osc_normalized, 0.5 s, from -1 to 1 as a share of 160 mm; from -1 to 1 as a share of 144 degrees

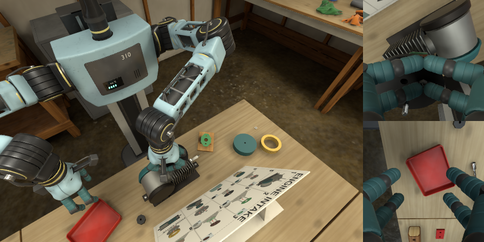R 411 -264 216, 0 1 -100, 100 0 0, 54, tips 18 -35 131, 19 35 131, -19 34 131, -19 -35 131. L 462 -25 180, -1 0 -100, -48 -88 0, 0, tips 19 7 108, 19 -7 108, -19 -8 109, -19 8 109. Base. Camera 706 -87 723, -54 28 -79, 54 84 -7

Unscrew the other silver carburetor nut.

[0.000, 0.000, 0.000, 0.000, 0.000, 0.000, 0.04, 0.000, 0.000, 0.000, 0.000, 0.000, 0.000, 0.000, 0.000, 0.000, 0.000, 0.000, 0.000, -0.079, -0.058, -0.002, -0.001, -0.001, -0.338, 0.87, 0.000, 0.026, 0.007, 0.000, -0.030, 0.010, 0.000, -0.033, 0.008, 0.000, 0.029, 0.010, 0.000, 0.000, 0.000]
